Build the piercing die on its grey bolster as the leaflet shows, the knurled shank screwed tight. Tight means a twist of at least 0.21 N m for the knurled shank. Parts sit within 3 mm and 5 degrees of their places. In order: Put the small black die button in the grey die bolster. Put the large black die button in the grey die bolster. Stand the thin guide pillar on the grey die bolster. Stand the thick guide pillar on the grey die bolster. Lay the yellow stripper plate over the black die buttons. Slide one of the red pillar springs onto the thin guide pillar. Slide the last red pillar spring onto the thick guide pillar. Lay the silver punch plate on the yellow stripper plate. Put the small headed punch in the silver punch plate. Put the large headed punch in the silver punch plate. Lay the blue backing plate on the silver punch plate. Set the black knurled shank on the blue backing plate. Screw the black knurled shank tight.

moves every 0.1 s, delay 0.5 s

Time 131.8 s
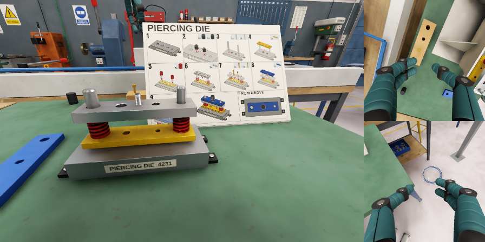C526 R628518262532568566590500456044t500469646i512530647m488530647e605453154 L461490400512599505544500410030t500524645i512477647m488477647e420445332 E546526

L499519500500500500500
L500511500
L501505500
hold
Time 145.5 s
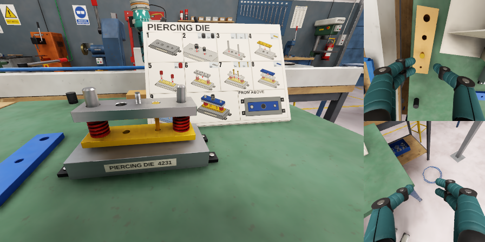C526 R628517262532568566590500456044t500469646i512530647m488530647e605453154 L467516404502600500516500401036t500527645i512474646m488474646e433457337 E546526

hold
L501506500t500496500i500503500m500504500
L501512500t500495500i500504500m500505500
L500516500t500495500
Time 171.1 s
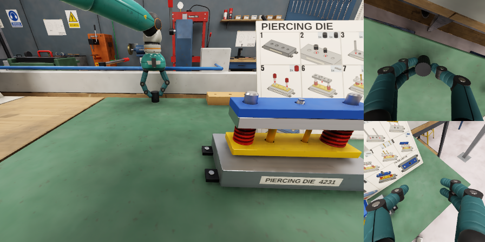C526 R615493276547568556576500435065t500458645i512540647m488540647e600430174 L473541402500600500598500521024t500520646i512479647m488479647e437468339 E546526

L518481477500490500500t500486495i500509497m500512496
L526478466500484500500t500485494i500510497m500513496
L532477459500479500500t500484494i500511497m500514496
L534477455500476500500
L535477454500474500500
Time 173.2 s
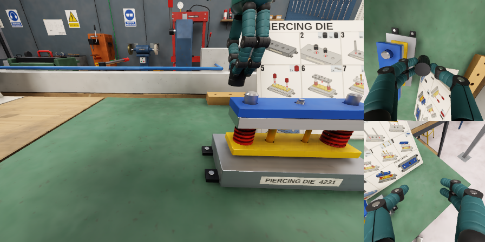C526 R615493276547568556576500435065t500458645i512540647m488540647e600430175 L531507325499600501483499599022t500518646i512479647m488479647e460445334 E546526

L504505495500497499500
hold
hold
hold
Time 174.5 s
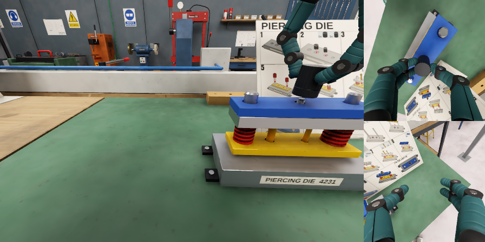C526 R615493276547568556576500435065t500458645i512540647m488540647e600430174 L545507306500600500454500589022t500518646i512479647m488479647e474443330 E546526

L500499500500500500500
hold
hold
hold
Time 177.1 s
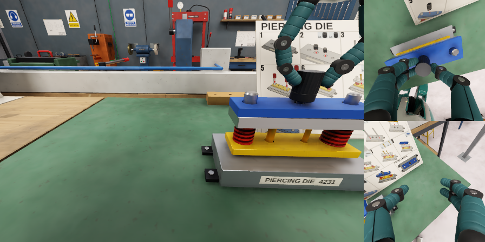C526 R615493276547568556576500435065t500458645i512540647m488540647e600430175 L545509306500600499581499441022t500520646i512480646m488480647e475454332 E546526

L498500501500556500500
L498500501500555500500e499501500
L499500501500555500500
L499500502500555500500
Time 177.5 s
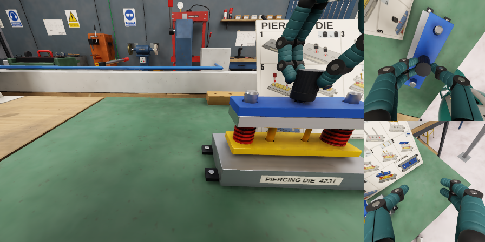C526 R615493276547568556576500435065t500458645i512540647m488540647e600430175 L545508306500600500512499401022t500519646i512480646m488480647e475455333 E546526

L499500502500556500500
L499500502500554500500
L500500501500547500500
L500500501500538500500
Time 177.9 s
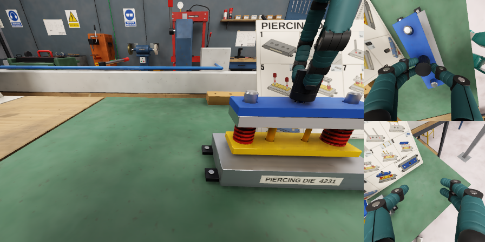C526 R615493276547568556576500435065t500458645i512540647m488540647e600430174 L545509306500600499435500424022t500519646i512480646m488480647e475456333 E546526

L500500501500522500500
L500500501500508500500
hold
hold
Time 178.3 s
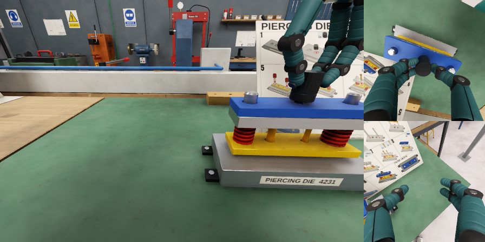C526 R615493276547568556576500435065t500458645i512540647m488540647e600430175 L544509306501600499400500493022t500519646i512480646m488480647e475459333 E546526

L500500500500499500500t500488496i500508497m500509497
L500500500500497500500t500496499i500503499m500503499
L500500500500493500500t500501500i500499500m500499500
L500500501500486500500t500502500i500498500m500498500
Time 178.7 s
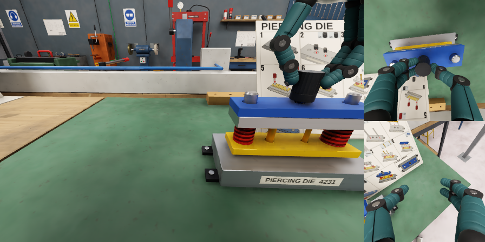C526 R615493276547568556576500435065t500458645i512540647m488540647e600430175 L544509306500600499402501521022t500519646i512480646m488480647e475459333 E546526

L500500500500471500500t500503500i500497500m500497500
L500500500501456500500t500504500i500497500m500497500e500494499
L500500499501449500500i500498500m500498500
L500500499500447500500t500503500i500499500
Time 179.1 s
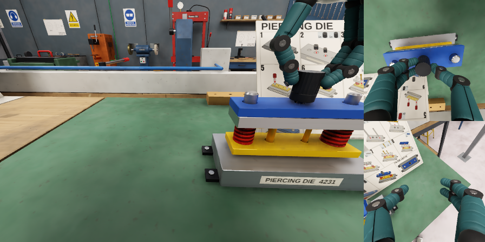C526 R615493276547568556576500435065t500458645i512540647m488540647e600430175 L544509306500600499402501518024t500520646i512480646m488479647e475459333 E546526

L500501499499447500500
L501500499500447500500
L501500499500448500500t500500499e500493499
L501500499500448500500
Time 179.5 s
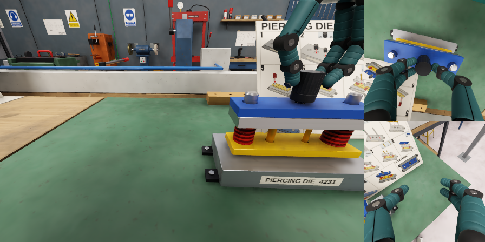C526 R615493276547568556576500435065t500458645i512540647m488540647e600430174 L544509306500600500405501469031t500524646i512476646m488476647e475457333 E546526

L501499500500447500500
L501500500500447500500
L501500500501447500500
L500500501501447500500
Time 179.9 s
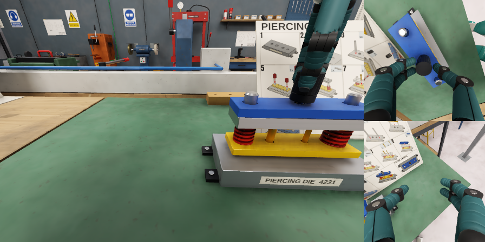C526 R615493276547568556576500435065t500458645i512540647m488540647e600430175 L545509306500600500455500411034t500526646i512475647m488475647e475456332 E546526

L500500501500448500500
L500500501500447500500e499493500
L501500501500447500500
L501500500501447500500
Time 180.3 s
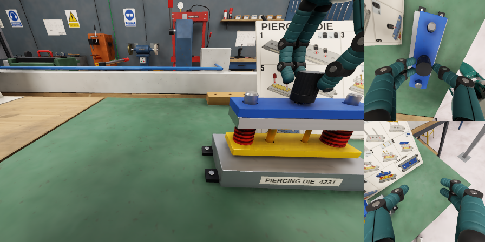C526 R615493276547568556576500435065t500458645i512540647m488540647e600430175 L545509306500600499531499405033t500526645i512475647m488475647e476454332 E546526

L500499500501448500500
L500500500500448499500
L500500501500447499500
L499500501500447500500
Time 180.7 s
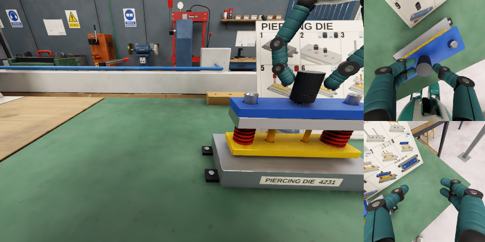C526 R615493276547568556576500435065t500458645i512540647m488540647e600430175 L545509306500600500589500454033t500526645i512475647m488475647e476452332 E546526

L499500501500447500500e499492498
L500500501500447500500
L500499500500448500500
L499501500500448500500
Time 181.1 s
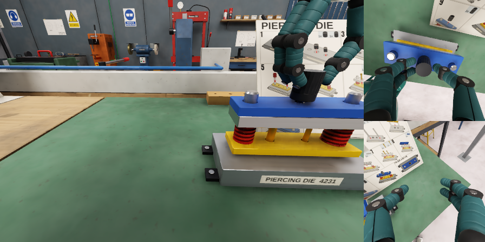C526 R615493276547568556576500435065t500458645i512540647m488540647e600430175 L545509306501600500595499530033t500526645i512475647m488475647e475450332 E546526

L499500500500447500500
L499500501500447500500
L499500500500447500500e499491498
L499500500500449500500
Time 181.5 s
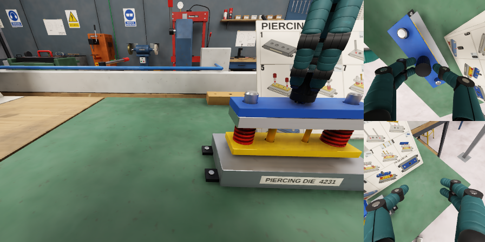C526 R615493276547568556576500435065t500458645i512540647m488540647e600430175 L545509307501600500546500589033t500526645i512475647m488475647e475448331 E546526

L499500500500455500500
L500500500500463500500
L500500500500479500500
hold
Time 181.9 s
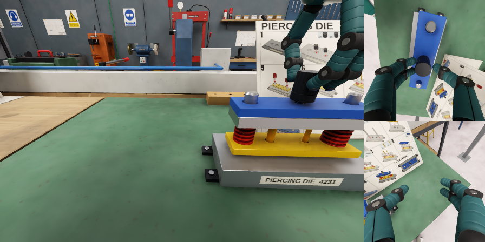C526 R615493276547568556576500435065t500458645i512540647m488540647e600430175 L545509307500600500470500596033t500526645i512475647m488475647e474445331 E546526

hold
L500499500500501500500t500497500i500504500m500505500
L500500500500503500500t500496500i500505500m500506500
L500500500500505500500t500496500i500505500
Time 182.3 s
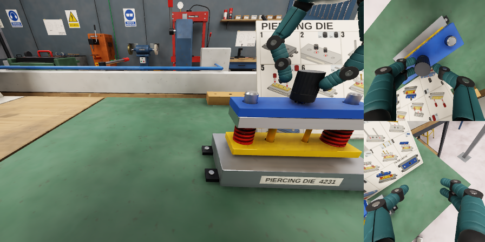C526 R615493276547568556576500435065t500458645i512540647m488540647e600430175 L545509307500600500421500562033t500526645i512475647m488475647e474443330 E546526

L500500500500508500500t500496501i500499500m500501500
L500500500500516500500t500496500
L500500500500525500500t500498500
L500500500500538500500t500495498i500506498m500507498
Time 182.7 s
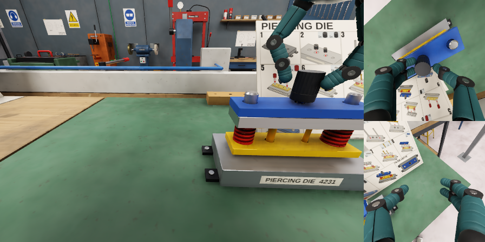C526 R615493276547568556576500435065t500458645i512540647m488540647e600430175 L545509307500600500420500561030t500524645i512477647m488477647e474443330 E546526

L500501500500549500500t500490496i500511497m500512496
L500500500500554500500
L500500500500554500500
L500500500500555500500t500489496i500509498m500511497e501505501
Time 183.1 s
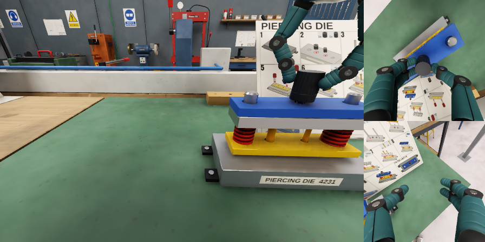C526 R615493276547568556576500435065t500458645i512540647m488540647e600430175 L545509307500600500433500574026t500521646i512476647m488478647e474444330 E546526

L500500500500555500500t500487495i500510497m500512496
L500500500500555501500t500486494i500511497m500513496
L500500500500555501500
L500500500500555500500
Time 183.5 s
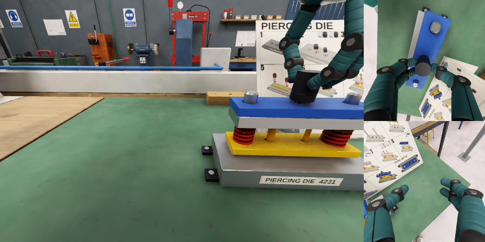C526 R615493276547568556576500435065t500458645i512540647m488540647e600430175 L545509307501600500498500600024t500520645i512479646m488480647e474447331 E546526

L499500500500555500500e499503501
L499500500500555500500
L500500500500555500500
L500500500500555500500
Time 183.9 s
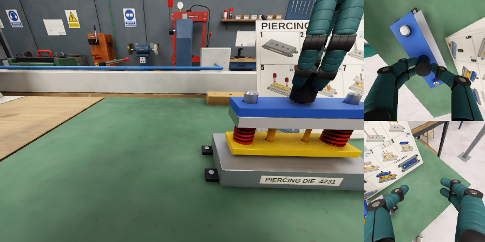C526 R615493276547568556576500435065t500458645i512540647m488540647e600430175 L545509306500600500571500570023t500520645i512479646m488480647e475450332 E546526

L499500500500555500500
L499500500500555500500t500486495i500508497m500510496
L499500500500556500500t500488496i500507498m500509497e499502501
L499500500500555500500t500486495i500508497m500510496
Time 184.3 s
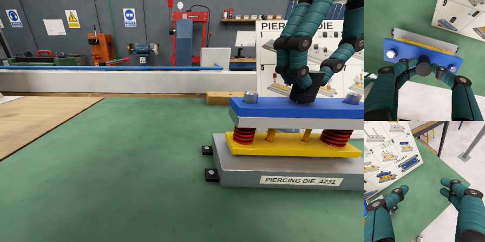C526 R615493276547568556576500435065t500458645i512540647m488540647e600430175 L545509306500600500600500496023t500520645i512480646m488481647e476452332 E546526

L499500501500555500500t500485494i500510497m500512496
L499500501499555500500
L499500501499555500500
L499500501500555500500
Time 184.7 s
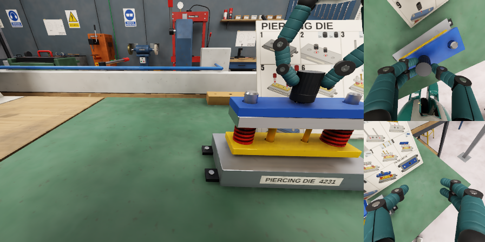C526 R615493276547568556576500435065t500458645i512540647m488540647e600430175 L545509306500600500565500424023t500521645i512480646m488481647e476454332 E546526

L499500500501556500500
L499500500500556500500e500501500
L500500501500555500500
L500500501500555500500
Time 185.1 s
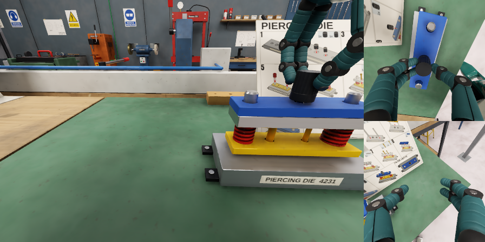C526 R615493276547568556576500435065t500458645i512540647m488540647e600430175 L545509306500600499490499400023t500520645i512480646m488481646e475456333 E546526

L500500501500554501500
L500500501500547501500
L500500501500537500500
L500500501500522500500t500490497i500506499m500508498
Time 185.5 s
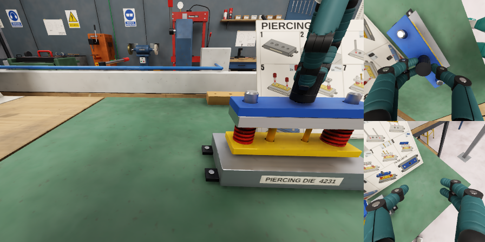C526 R615493276547568556576500435065t500458645i512540647m488540647e600430175 L545509306501600500420500439023t500520645i512480646m488481646e475457333 E546526

hold
L500500500i500507498
Lm500509497
Lt500492497i500505498m500507498
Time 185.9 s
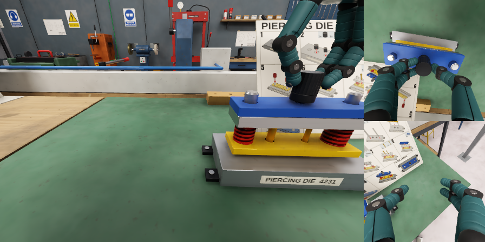C526 R615493276547568556576500435065t500458645i512540647m488540647e600430175 L545509306500600500400500508023t500520645i512480646m488481646e475459333 E546526

L500500500500499500500t500497499i500502499m500502499
L500500500500497500500t500501500i500499500m500499500
L500500500500493500500t500502500i500498500m500498500
L500500500500486500500t500503500i500497500m500497500
L500500500500471500500i500497500
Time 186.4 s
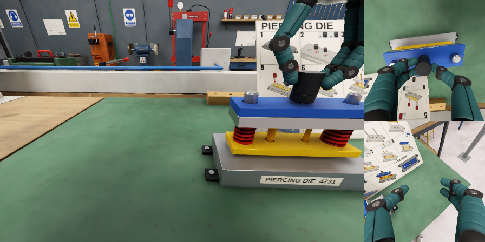C526 R615493276547568556576500435065t500458645i512540647m488540647e600430175 L545509306500600500402500520024t500521645i512479647m488480647e475459333 E546526

L500500499500456500500i500498500m500497500
L500500499500449500500t500501500e499494499
L500500499500447500500t500501500m500499500
L500499500500447500500
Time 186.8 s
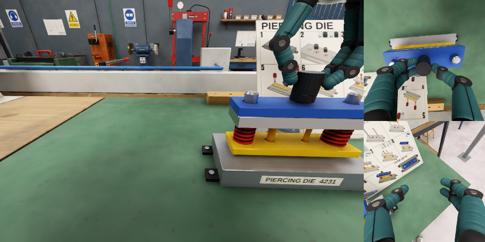C526 R615493276547568556576500435065t500458645i512540647m488540647e600430175 L545509306500600500401500513028t500523645i512477646m488478647e475459333 E546526

L500501499500447500500
L501500499500447500500
L501500500500447500500
L501500500500448500500e500493500
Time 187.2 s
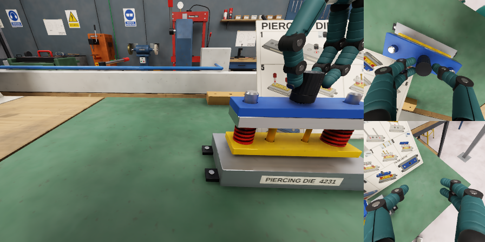C526 R615493276547568556576500435065t500458645i512540647m488540647e600430174 L545509306500600500413500451032t500525645i512475646m488475647e475457333 E546526

L501500500501448500500
L501500500501447500500
L500499500500447499500
L500500501500447500500
